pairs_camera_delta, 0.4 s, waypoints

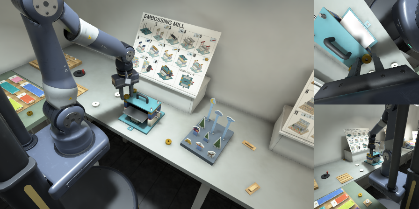R -143 -41 922, -5 74 67, -85 32 -42, 35. Base. Camera 702, 5 -75 -66

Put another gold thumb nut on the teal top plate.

position x=+5 y=-30 z=-39 rotation rx=+0.1 ry=-0.9 rz=-0.9 | base forward=+0 left=+0 turn_left=+0.0
